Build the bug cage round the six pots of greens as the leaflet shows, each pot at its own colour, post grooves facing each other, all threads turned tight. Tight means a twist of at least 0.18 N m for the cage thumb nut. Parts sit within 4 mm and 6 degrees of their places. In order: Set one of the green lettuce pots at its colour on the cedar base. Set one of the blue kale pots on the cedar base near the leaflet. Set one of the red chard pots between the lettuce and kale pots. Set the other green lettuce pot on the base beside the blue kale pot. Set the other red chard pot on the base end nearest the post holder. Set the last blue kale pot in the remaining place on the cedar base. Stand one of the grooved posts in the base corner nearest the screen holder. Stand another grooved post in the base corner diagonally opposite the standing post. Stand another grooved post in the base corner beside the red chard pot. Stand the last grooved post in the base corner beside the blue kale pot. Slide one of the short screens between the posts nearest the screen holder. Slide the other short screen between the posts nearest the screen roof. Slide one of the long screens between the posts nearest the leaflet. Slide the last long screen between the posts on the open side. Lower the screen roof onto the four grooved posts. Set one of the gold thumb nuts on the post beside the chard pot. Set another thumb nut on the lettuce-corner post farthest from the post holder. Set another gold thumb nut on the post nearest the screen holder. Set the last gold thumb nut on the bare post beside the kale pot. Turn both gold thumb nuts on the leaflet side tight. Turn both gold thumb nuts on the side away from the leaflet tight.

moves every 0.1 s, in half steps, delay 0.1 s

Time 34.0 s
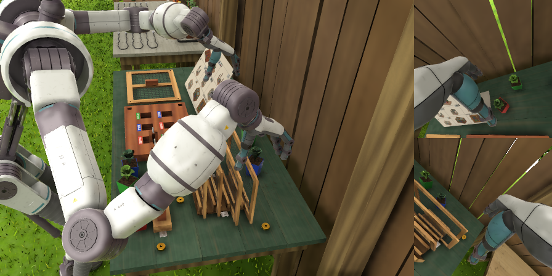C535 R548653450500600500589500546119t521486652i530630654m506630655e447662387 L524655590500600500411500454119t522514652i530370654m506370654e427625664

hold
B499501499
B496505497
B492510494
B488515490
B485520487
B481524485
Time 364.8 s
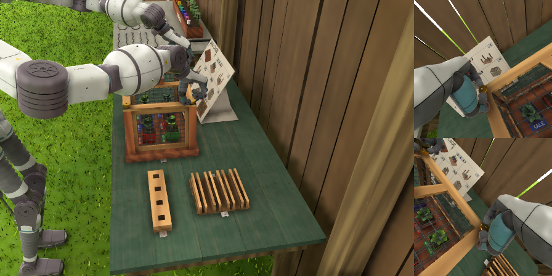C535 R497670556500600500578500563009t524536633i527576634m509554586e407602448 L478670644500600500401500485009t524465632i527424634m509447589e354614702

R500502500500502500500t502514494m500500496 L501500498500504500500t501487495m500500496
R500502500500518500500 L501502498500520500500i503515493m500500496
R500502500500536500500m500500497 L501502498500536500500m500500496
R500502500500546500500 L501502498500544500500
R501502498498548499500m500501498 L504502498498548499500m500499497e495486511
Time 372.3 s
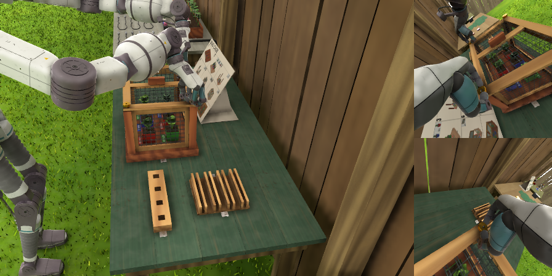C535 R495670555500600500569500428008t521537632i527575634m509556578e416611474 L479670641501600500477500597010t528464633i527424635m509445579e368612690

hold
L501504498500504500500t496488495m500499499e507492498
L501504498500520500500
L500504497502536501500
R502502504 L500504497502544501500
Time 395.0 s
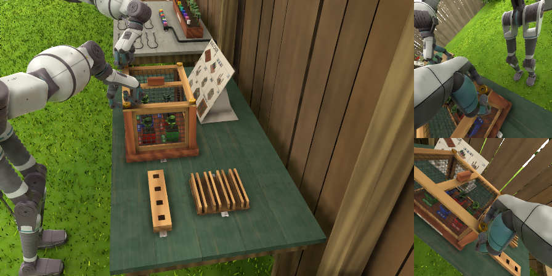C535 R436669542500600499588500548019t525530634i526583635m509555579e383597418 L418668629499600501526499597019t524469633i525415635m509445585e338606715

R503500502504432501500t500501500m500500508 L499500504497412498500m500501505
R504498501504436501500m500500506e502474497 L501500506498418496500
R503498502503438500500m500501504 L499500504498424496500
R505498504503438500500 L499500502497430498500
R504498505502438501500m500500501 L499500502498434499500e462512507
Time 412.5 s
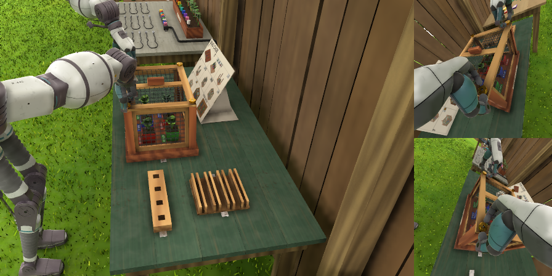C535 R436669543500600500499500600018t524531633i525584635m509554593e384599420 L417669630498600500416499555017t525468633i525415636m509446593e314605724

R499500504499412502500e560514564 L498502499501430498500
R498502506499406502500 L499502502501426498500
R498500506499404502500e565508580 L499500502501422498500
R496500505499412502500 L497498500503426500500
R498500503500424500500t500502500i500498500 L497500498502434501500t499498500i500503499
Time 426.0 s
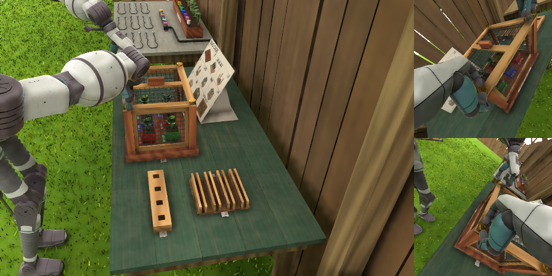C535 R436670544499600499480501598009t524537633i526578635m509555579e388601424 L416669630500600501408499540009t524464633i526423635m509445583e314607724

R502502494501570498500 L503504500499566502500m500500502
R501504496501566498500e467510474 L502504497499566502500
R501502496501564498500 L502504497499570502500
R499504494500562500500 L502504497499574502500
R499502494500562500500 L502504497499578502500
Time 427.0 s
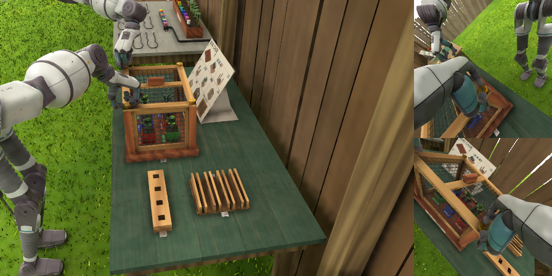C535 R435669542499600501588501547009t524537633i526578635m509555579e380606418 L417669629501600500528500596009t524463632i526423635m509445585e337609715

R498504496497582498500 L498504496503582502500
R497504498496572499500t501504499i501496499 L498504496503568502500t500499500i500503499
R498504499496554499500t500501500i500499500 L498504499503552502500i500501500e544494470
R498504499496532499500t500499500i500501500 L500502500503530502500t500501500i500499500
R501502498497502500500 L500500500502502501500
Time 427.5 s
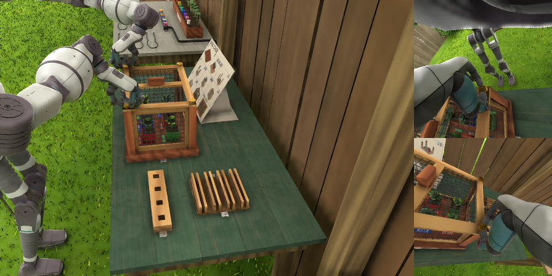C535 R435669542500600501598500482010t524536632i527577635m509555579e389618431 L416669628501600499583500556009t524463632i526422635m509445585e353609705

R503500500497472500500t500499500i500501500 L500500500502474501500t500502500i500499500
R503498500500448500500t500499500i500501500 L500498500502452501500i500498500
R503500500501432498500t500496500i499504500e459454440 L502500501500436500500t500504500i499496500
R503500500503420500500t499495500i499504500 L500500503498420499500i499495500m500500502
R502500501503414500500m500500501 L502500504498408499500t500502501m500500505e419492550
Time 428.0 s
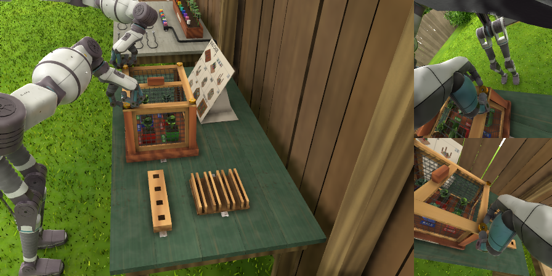C535 R435669542500600500599500511014t524534632i526580635m509555579e385613425 L417669628500600501564499577013t524466632i526419635m509445585e348609708

R502500501503418500500t500500501i500502500m500499507 L501502506498404499500i500498500m500500505
R502498501504426501500i500502500 L501500506498406499500m500500504
R503498502504430501500m500500507 L499500504497410498500m500500503
R506498502504434501500m500500507e500470493 L499500504497414498500e428478534
R504500501502436501500m500500507 L499502504497420498500
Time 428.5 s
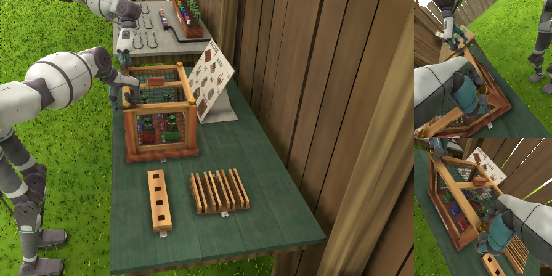C535 R436669543501600500567500574018t524531633i526584635m509554586e378603415 L417669629499600502483498599017t524468633i526416635m509446592e327606720

R503498502502438501500 L500500503497426498500
R502500504502436501500 L497500500498432499500
R502500504502434501500 L497498500500434497500
R502500504502432501500 L499500502500434497500
R499500504502426501500 L498502503501432498500
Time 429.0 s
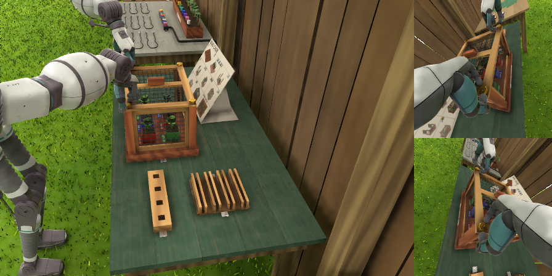C535 R436669543501600500513500599018t524531633i526585635m509554593e382600418 L417669630499600500425499566017t524468633i526416635m509446592e316603725

R499500504502418501500e549514551 L499502502500432500500
R499500504499412502500 L497500500501430498500
R499500504499406502500 L499502502501426498500e527532483
R496502505499404502500 L497502500501422498500
R496500505499412502500e558504577 L497500500503424500500
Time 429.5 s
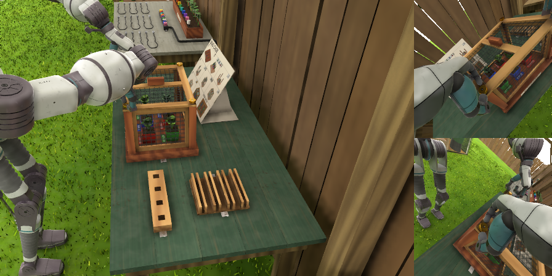C535 R436669544500600501440500580018t524531633i526585635m509554593e395604431 L416669630499600499400499506017t524468633i526416635m509446593e317610723

R498500503499424502500t500502500i500498500 L498500499503432500500t500498500i500502500
R499500502498440499500t500505500i500495500 L497502498503446500500t500495500i500505500
R497506500497458500500 L497506498502462501500
R499502502497478500500i501495500 L498502499502480501500i501505500
Rt500502500i500499500 Li501505500
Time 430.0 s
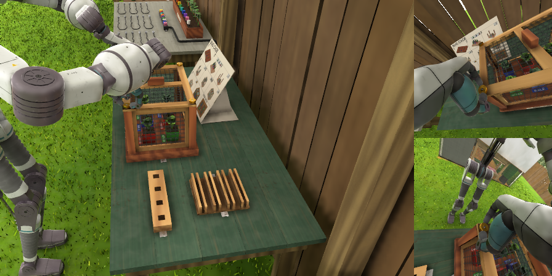C535 R435670544500600501404500530012t524535633i526581635m509554593e405606446 L416669630500600499412500453012t524465633i526420635m509446593e328620715

Rt500497500 Lt500503500i500501500
Rt500499499i500498499m500500499 Lt500500499i500502499m500500499
Rt500502498i501495498m500500496 Lt501497498i501504497m500501496
Rt500505497i501493497 Lt501495498i501506497
R501500498500502500500t500504499i501494498m500500496 L500502500500502500500m500500496
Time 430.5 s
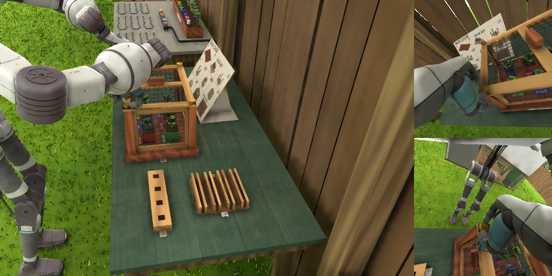C535 R435670544500600500404500526011t524536632i526579635m509554590e406606448 L416669630500600499413499450009t524464632i526422635m509446590e329621714

R501500498500514500500t500503499m500500496 L500500500500512500500t500495499i501507498m500500496
R501500498500530500500m500500496e486496475 L500500500500528500500m500500496e479476519
R504500498500550500500t501505499i501493498m500500496 L503502500500546500500t500494498m500500496
R504500498500566500500t501506499m500500496 L503502500500560500500m500500496
R505500496500584500500m500500496e449494431 L503502500500572500500m500500496
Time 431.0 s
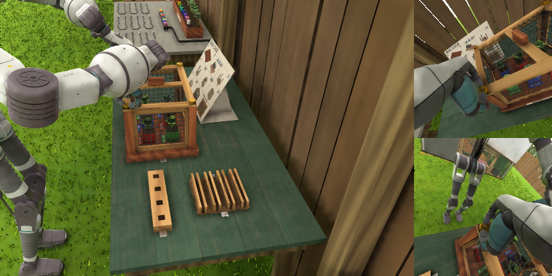C535 R435670544500600499415500552009t524537633i526578635m509554584e403605443 L416669630499600500403499474009t524464633i526423635m509446584e325616718

R505500496502594501500m500500496 L503502500498578499500
R504500495503596500500t501505498m500501497 L503502500498576499500m500499497
R504502495503592500500i501493497e440482429 L501502498498572499500
R504502495503584500500m500501499 L503502500497570500500e489466512
R502502494503578500500 L503502500497568500500
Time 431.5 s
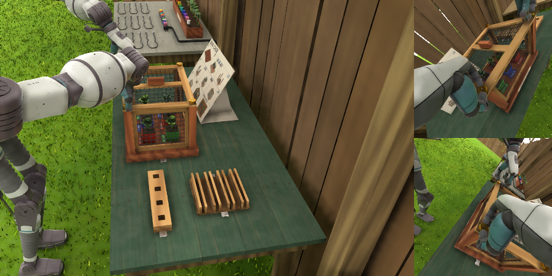C535 R436670544499600499482501598009t525537633i526578635m509555579e389602425 L416669630500600501409499541009t524463632i526422635m509445579e315607724

R502500494503572500500 L503502500497566500500
R499502494501568498500e465502470 L501502498499566502500
R501502496501564498500e469518478 L501502498499568502500
R499502494501562498500 L500502497500572500500
R499502494500564500500 L501502496500578500500
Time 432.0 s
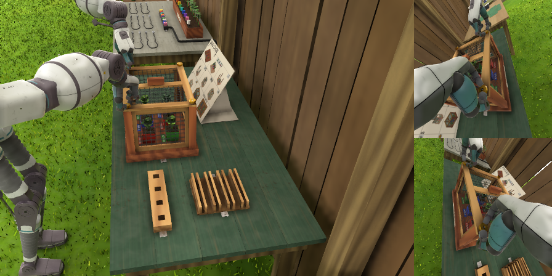C535 R436670543499600500544500590010t525537632i526578635m509556579e380601416 L417669630500600500451500587009t525463632i526422635m509445579e319602724

R499502494500564500500 L500502497500582503500
R499504494498568499500 L500504497500588503500e575514466
R499504494498572499500 L499504494502594501500
R498504493498578499500 L498504496502598501500
R496506495498584499500 L497504498500596503500e587508449
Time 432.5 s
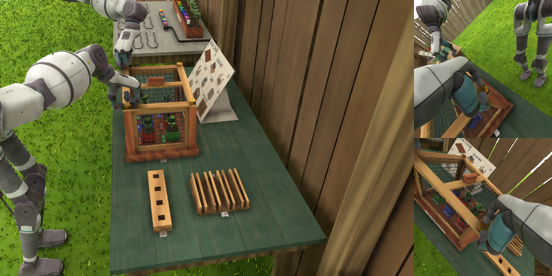C535 R436670543499600501589501546010t525537632i526578635m509556579e379607417 L417669629501600500529500596009t525463632i526422635m509445579e335606716

R498504496497584498500 L498504496503588502500
R496502499497578498500t501504499i501494498e547542564 L498504496503576502500t499495499m500499500
R496504502496562499500t501502500i500498500 L498504499503558502500t499498499i501503499
R499504502497544500500t501500500i500501500e534520545 L500504497503542502500t499500500i500499500m500501500
R499502502498514499500 L500504497502514501500m500501500
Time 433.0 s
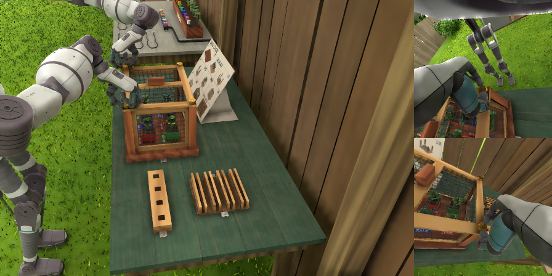C535 R435670542500600501598500481010t522537632i526577635m509556579e388618430 L416669628501600500583500556010t527464632i526423635m509444579e353607706

R502500501498484499500t502499500i500501500 L501502498502484501500t499501500i500498500
R503498502498458499500t502498500i500501500 L502500501502456501500t499502500e469496522
R503498502500440500500t502497501i500502500 L500500503500436500500t499503500i499497500
R503498502500426500500t501493502i499507500m500499503 L500500503500418500500t499507501i499493500m500500503
R503500502502418501500t501491502i499507500m500499507e458450442 L501502506498406499500i499493500m500500507e418496551
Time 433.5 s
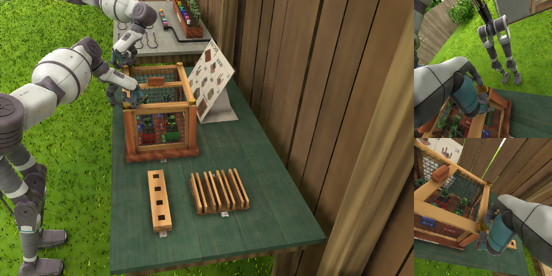C535 R435669542500600500599500511014t524534633i526580635m509556579e386614426 L417669628500600501560499580014t526467632i526419635m509445579e349607708

R503500502503418500500t500495500m500500507 L501500506498400499500t499503500m500499509
R502498501504424501500t500500499m500500508 L501498506498400499500t499500500m500500508
R502498501504432501500i500501500m500500507 L499500504497406498500i500499500m499500507e416480540
R504498501504438501500m500499506 L499500504497412498500
R503500502504440501500 L500500503497420498500
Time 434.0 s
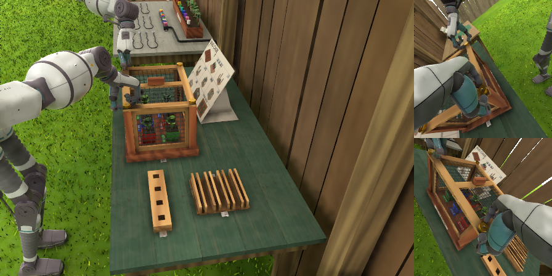C535 R436669543500600499569500573022t524529633i525587635m509555591e378603416 L417669629499600502475498597021t524471633i525413635m508446591e328604720

R503500502504442501500 L499502502497426498500m500500501
R503500502502442501500 L499498502498428499500e456512512
R502500501502438501500e521490515 L498498503500430497500
R500500503502444501500 L498502503500438497500
R502498504503456500500 L500500503500452497500
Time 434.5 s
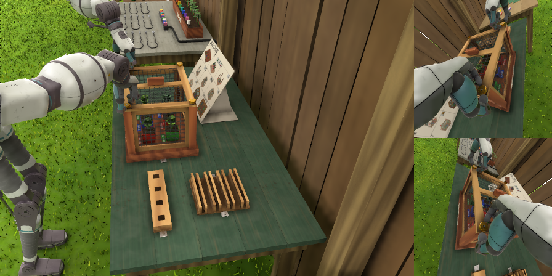C535 R436670543500600500520500598021t524529633i525587635m509554593e381600417 L416669630499600500420499560021t524471633i525413635m508446593e315604724

R498506503502470501500 L500506500500470500500
L501502498501486498500
hold
R500500500
L499500502
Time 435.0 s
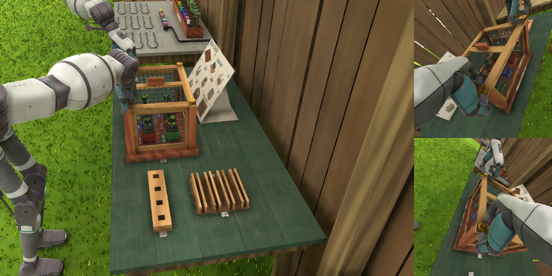C535 R436670543500600501502499600021t524529633i525587635m509554593e383601419 L417669630500600500410500544021t524471633i525413635m508446593e314606724

hold
hold
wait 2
R499500502t499503500i500497500 L503500500t500497500i500503500
R498500503t500505500i501495500 L504500498t500495500i501505500
R499502504
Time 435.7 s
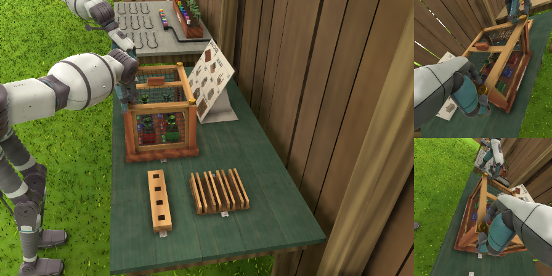C535 R436670544500600501503499600019t524530633i525585635m509554593e383601419 L417669630500600500410500544019t524469633i525414635m508446593e314606724

R500504503t500503500i500495500 L503502500i501505500
R500504500i500495500 Li500505500
Rt500496500i500495500 L500502500t500503500i500505500
Rt500496500i501495500 Li500505500
Rt500501499i500498499 Lt500503500i501505500
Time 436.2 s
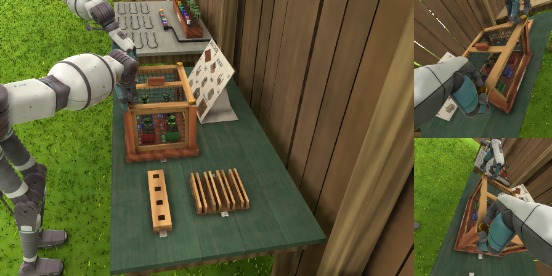C535 R436670544500600501503499600014t524532633i526578635m509554593e384601420 L417670630500600500410500544013t524468633i526422635m508446593e315606724

Rt500509498i501494497m500500497 Lt499500500i500499500
Rt501515496i502489494m500499496 Lt500496499i500502499m500500499
Rt501514495i502487494 Lt501490497i501507496m500500496
Rt501514495i502486494m500500496 Lt501486495i502513494
Rm500500496 Lt501487495i502513494m500500496
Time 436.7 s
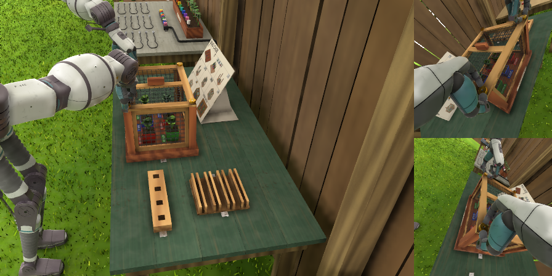C535 R436670544500600501503499600008t524536632i526576635m509553589e384601420 L417670630500600500410500544010t524465633i527425635m508445590e315606724

Ri503486493m500500496 Lt501486495i503515493m500500496
R500500500499502502500m500500496 L500500500500504500500m500500496
R500500500499518502500 L501502498500520500500t501486494m500500496
R500500500500536500500m500500496 L501502498500536500500m500500496
R498500499500544500500 L500502497500544500500
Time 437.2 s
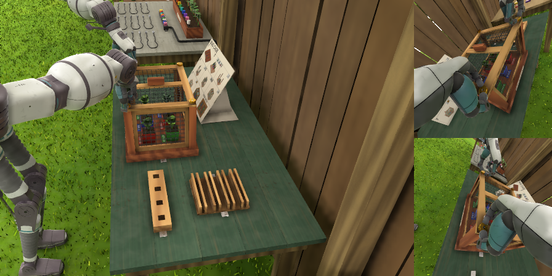C535 R436670544499600500512500599008t523536632i527576635m509554583e383601419 L417669630500600500415500552009t526465633i527425635m508445584e315605724

R500502497500546500500 L501502496500548500500m500500496
R501502498498548499500t505513495m500502498 L501502496499548502500
R501500498500544497500 L500502497499544502500
R501500498501528498500 L500502497500528500500m500499499
L500502497500512500500
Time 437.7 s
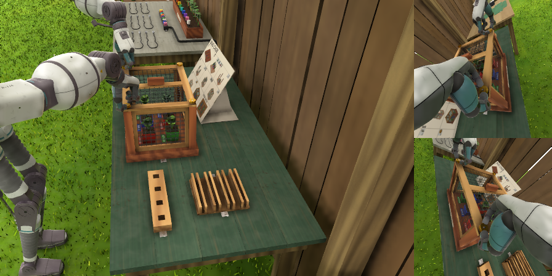C535 R436670543500600500550500586009t521537632i528576635m509555579e379601416 L418669629500600500442500582009t527464633i527424636m508445579e318604724

hold
hold
R501502498500518500500 L497502498500518500500
R500502497500536500500e498504499 L496502495500536500500
R500502497498544499500 L496504495502544501500
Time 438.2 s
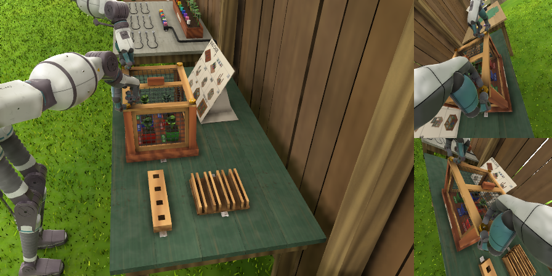C535 R436670543499600501559500581009t521537632i528576635m509555579e379601415 L418669629500600500451500587010t527464633i527424636m508444579e319604723

R500502497498542499500 L498504496502542501500
R502502497500528500500 L497504498499528502500
R501502498t507513495i501487494 Lt496486494
L498504499
hold
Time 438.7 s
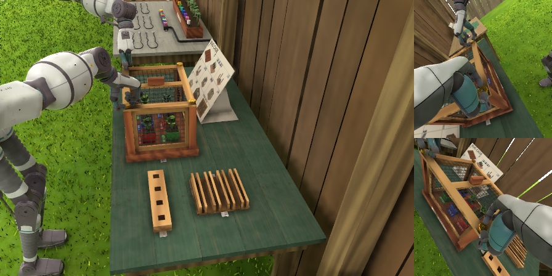C535 R436670543500600501577500564008t522537632i527576634m509555579e379603416 L417669629500600500473500596010t528464633i527424636m508444579e324606721

R496502502500502500500 L498504499500504500500
R495502504500518500500 L498504499501520498500
R495502504500534500500 L500504497503536500500
R494502505498540499500 L500504497502542501500e537504483
R494502505498540499500 L501504498500542500500
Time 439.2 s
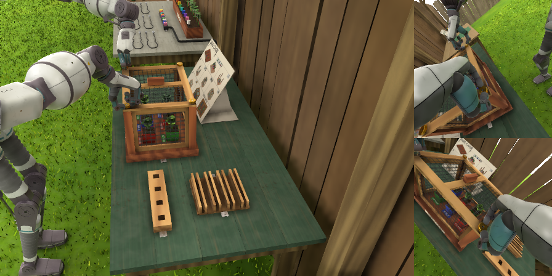C535 R436670542500600501586500551008t521537632i527576634m509555579e379605417 L417669629500600501489499599010t528465634i527425636m508444579e327607720

R494502505498526499500t508513495 L501504498500528500500
hold
hold
R494502508 Lt494486493i503516491
R494502508499504502500 L500504500499504502500
